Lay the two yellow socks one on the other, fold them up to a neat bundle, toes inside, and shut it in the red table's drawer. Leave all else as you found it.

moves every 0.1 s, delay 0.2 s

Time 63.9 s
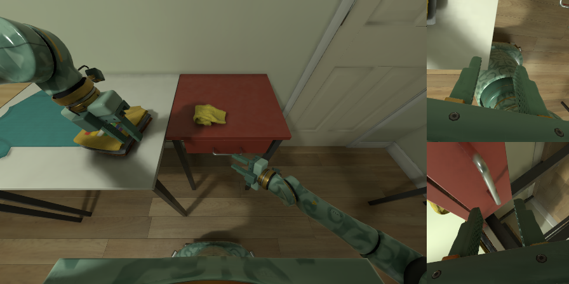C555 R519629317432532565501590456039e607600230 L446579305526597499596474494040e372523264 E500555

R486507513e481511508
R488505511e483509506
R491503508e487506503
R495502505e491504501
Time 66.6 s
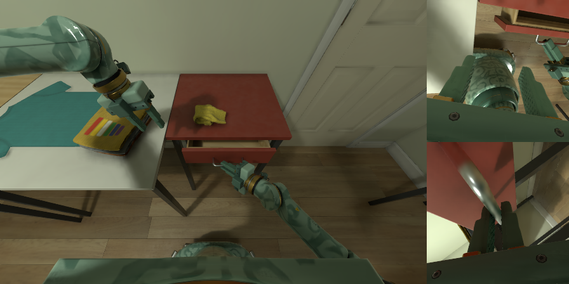C555 R509632311432532566500590456010e590609216 L457582321528596498596472495054e384522278 E500555

R500499454e498486456 L533510545
R500499454e500483459 L532510544501499498505
R500499458e503482466 L530509540501499498500
R500499463 L525507534501499498500
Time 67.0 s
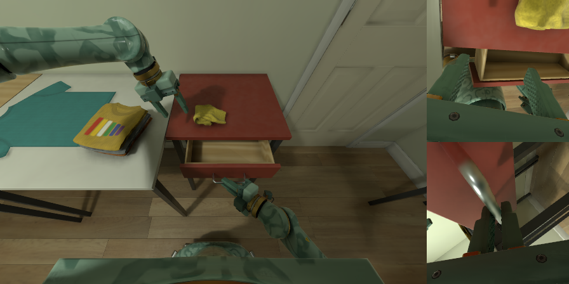C555 R510633294432532566501590457010e587605197 L471587340531595498595469496068e401525292 E500555

R500499472 L518505525
R500499480 L512503516502499499500
R500499487 L505501507
L501499502501500499503
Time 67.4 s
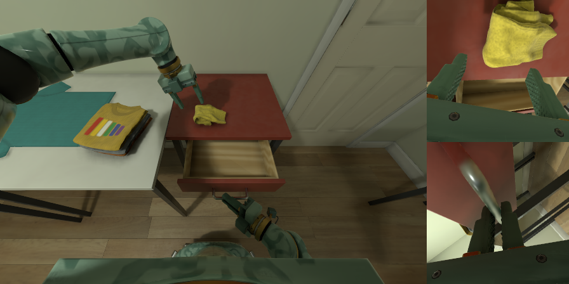C555 R509633280432532566501590457010e587599185 L482591354533594497594467497073e417531300 E500555

hold
L500499499
hold
hold
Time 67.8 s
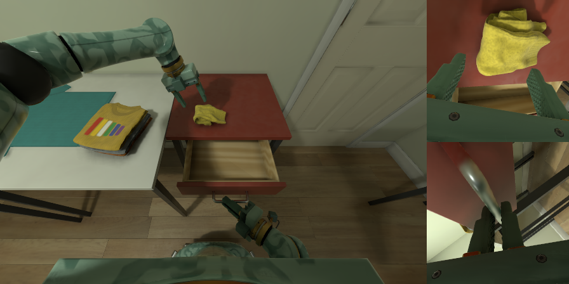C555 R509633278432532566501590457010e587598184 L483591357534594499594465497076e419532301 E500555

hold
hold
L500498498
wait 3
L501503499
L503510499500500500506
L505518499
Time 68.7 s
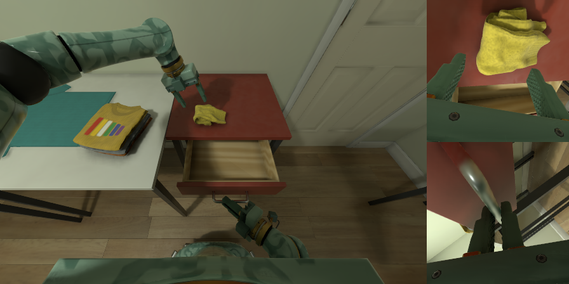C555 R509633278432532566501590457010e587598184 L483591356534594499594465497076e419532301 E500555

L507523499
L507524498
L505521498
L503518499
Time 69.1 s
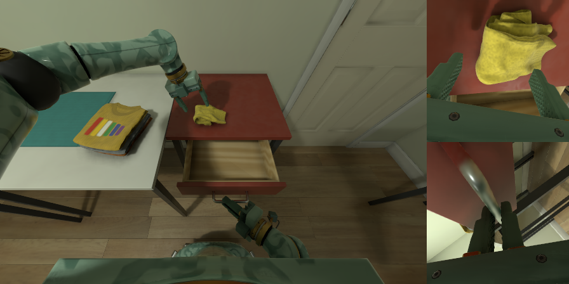C555 R509633278432532566501590457010e588598184 L485598356535594498594465497082e421536301 E500555

L502514499
L501509499
L500506499
L500503499
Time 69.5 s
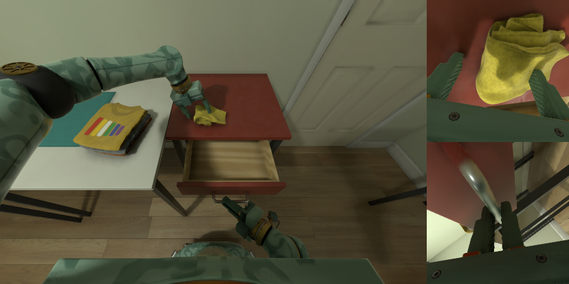C555 R509633278432532566501590457010e588598184 L487606356535594498594465497082e423541302 E500555

hold
hold
L500500499500499500488
hold
L500501499500500500500
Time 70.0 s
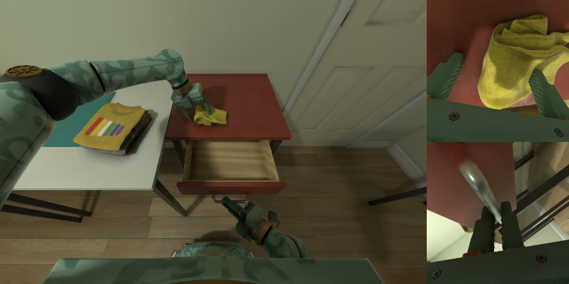C555 R509633279432532566501590457010e588598184 L487608356534594499594466497082e423542302 E500555

hold
hold
hold
hold
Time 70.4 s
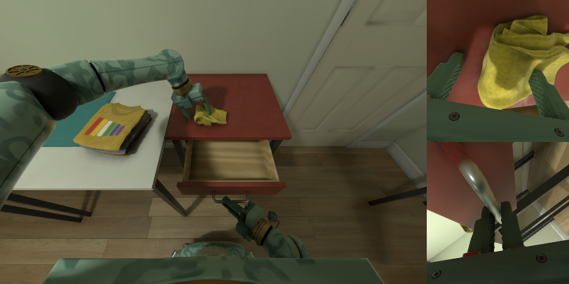C555 R509633279432532566501590457010e588598184 L487608357534594499594466498082e423541302 E500555

L500499499500500500486
hold
L500500499
L500500499500500500490
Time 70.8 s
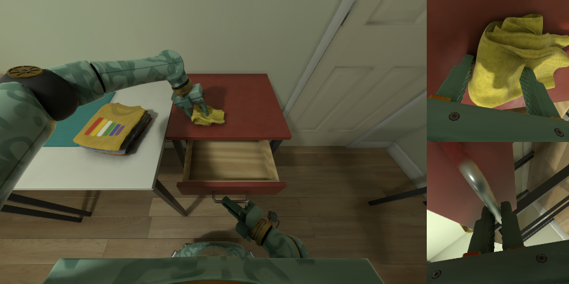C555 R509633278432532566501590457010e588598184 L487608356534594499594466498056e423542302 E500555

L500500499500500500490
L500500499500500500496
hold
L500500499500500500497
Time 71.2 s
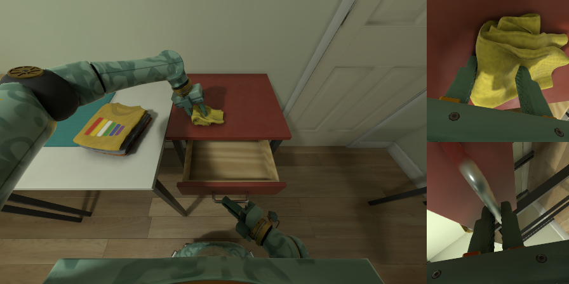C555 R509633278432532566501590457010e588598184 L487609356534594499594466498046e423542302 E500555

hold
L499500499501500501490
L499500499501500501490
L500501499500500500497
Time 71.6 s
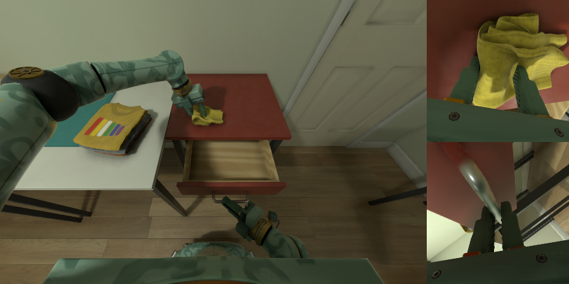C555 R509633278432532566501590457010e588598184 L487609356535594498594465498040e423542302 E500555

L500501499
hold
hold
L499501499500500501490
